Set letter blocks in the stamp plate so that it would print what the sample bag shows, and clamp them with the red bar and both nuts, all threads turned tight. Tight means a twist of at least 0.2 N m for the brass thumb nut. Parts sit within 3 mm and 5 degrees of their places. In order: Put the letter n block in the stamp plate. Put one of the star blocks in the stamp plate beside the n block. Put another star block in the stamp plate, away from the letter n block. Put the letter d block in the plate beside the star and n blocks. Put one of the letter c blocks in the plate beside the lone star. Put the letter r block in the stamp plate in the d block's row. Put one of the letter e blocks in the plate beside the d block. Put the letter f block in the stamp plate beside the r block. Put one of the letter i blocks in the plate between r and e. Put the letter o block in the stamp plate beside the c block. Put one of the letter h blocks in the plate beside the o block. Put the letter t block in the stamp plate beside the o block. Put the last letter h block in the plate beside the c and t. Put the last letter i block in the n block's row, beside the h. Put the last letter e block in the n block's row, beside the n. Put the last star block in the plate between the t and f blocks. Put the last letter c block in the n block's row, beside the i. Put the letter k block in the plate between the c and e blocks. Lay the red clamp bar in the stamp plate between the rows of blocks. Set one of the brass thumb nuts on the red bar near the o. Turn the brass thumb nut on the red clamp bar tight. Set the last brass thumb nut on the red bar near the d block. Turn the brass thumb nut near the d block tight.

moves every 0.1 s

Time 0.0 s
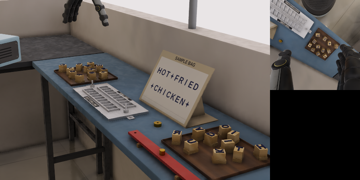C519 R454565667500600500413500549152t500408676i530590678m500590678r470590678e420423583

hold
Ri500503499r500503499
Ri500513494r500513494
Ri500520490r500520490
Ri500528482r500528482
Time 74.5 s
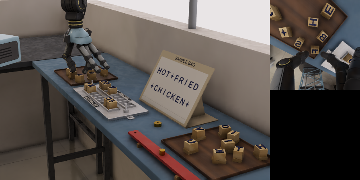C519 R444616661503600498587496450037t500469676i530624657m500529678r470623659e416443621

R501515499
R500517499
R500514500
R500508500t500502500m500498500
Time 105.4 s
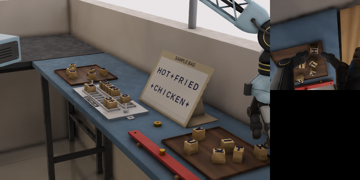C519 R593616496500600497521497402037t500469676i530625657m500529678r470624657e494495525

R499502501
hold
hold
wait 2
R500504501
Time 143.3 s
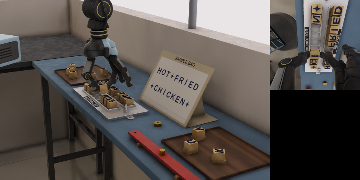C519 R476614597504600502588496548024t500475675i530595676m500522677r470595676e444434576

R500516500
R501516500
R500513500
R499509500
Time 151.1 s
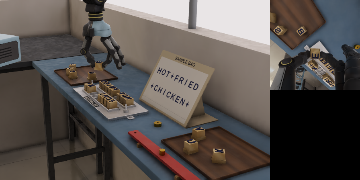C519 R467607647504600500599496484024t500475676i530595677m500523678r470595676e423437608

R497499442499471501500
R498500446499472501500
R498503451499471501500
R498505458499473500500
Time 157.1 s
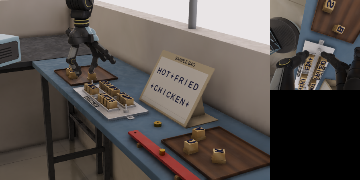C519 R452611642503600503571496570037t500469676i530623658m500529678r470624657e429435601

R472500561500485500500e487510528
R471500561501485500500
R471500561501485500500
R472500559501486500500
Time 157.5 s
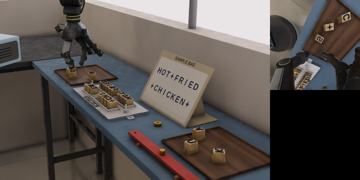C519 R441611665502600503556496583037t500469676i530624657m500529678r470625657e423440613

R476501551501487500500
R481503539500488500500
R487506526501491500500
R493509516501494500500
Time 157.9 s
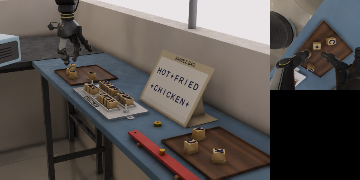C519 R431612686502600503538497592037t500469676i530624657m500529678r470625657e420446622

R497510507
R500510502
R501507500
hold
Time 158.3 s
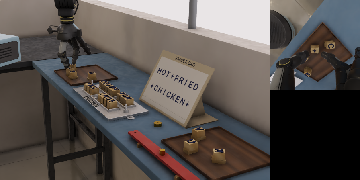C519 R430616688502600503536496593037t500469676i530624657m500529678r470625657e421449625

hold
hold
R500504499504500499500
R501509498507501498500
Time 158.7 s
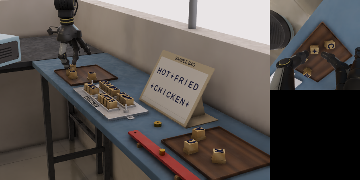C519 R431617688503600507536492593037t500469676i530624657m500529678r470625657e421449625

R500515498505501498500
R500518500
R500515500
R501508500t500501500m500498500
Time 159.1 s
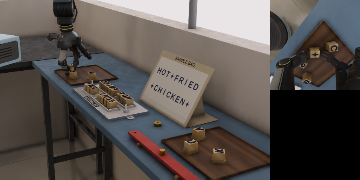C519 R431624688504599510537489592037t500469676i530624657m500529678r470625657e419452628

R500503499t500505500m500495500
Rm500495500
Rm500495500
Rt500505500m500494500
Rt500501500m500499500
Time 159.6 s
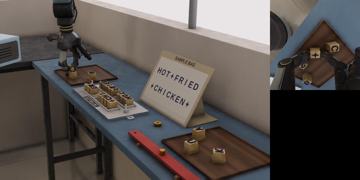C519 R431624688504599510537489592028t500473676i530624657m500524679r470625657e419452629

Rt500504499i500499501m500493498r500499501
Rt500508497i500494505m500486495r500495504
Rt500512495i500493506m500480492r500491507
R500499500i500492506r500492507
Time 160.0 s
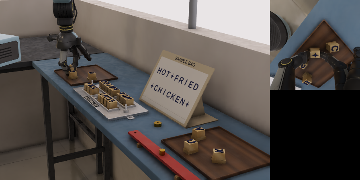C519 R431624688504599510537489592025t500474676i530620661m500522678r470620661e419452629

R500497500t500513496i500492506m500481493r500492506
R500492500i500492506r500492506
R500487500i500492505r500492506
R500478500i500492505r500492505
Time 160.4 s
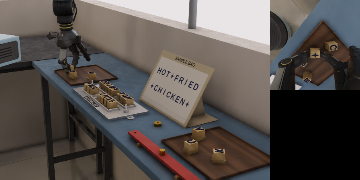C519 R431621688504599510537489592024t500475675i530611667m500522678r470611668e419450627

R501471499500499500500i500492505r500494504
R504471494500495500500i500492505r500498501
R508476490500489500500i500492505r500497502
R513484483500482500500i500492504
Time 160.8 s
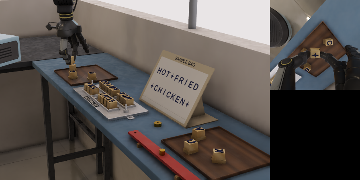C519 R432610685504599511529489595024t500475675i530602673m500522678r470606672e420443618

R516490478500476501500
R519494474500473501500
R522497470500473500500i500497501r500501499e532498469
R524499466500473500500e526498471
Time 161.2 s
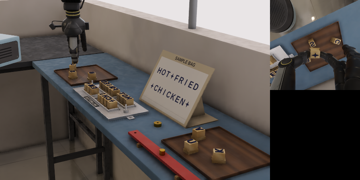C519 R440607675500599511491489599024t500475675i530596676m500522678r470603673e433440605

R525500465499473501500e523498472
R525500465499474501500r500498501e521499473
R525500465500474500500e520499474
R525500465500473500500r500496502e520499473
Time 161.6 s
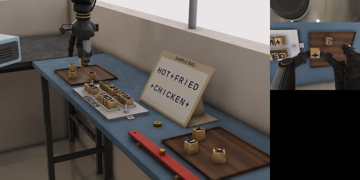C519 R451607659495599510453489588024t500475675i530594676m500522678r470603673e442439593

R525500466500473500500e523502470
R525501466500474500500e525505466
R525500465500473500500r500497501e525506464
R525500464499472500500
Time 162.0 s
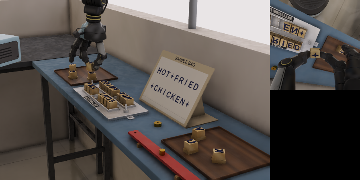C519 R462607645492599508422489562024t500475675i530594676m500522678r470599675e452441579

R527500463499471500500
R528500461500470500500r500497501
R529500459500469500500
R531500457500467500500
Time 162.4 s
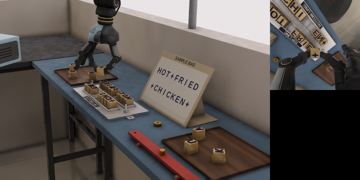C519 R474607628490599503403489521024t500475675i530594676m500522678r470596676e461444561

R532500456500465500500
R530502458500464500500
R526505463499464500500
R519509474499471500500
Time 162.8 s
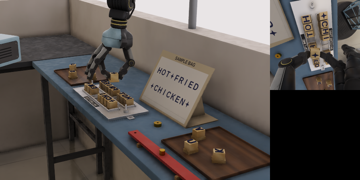C519 R485607611489599498404489475024t500475675i530594676m500522678r470595676e468449543

R512511484500481499500
R506511493500491499500
R502509498
R500506500
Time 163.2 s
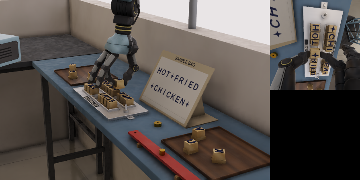C519 R490612605490599495413489452024t500475675i530594676m500522678r470595676e472453540

hold
hold
hold
hold
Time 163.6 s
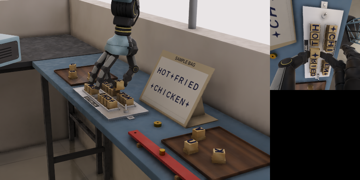C519 R490613605491599495413489452024t500475675i530594676m500522678r470595676e472453541

R498502501
R497505501
R498512501
R499517500
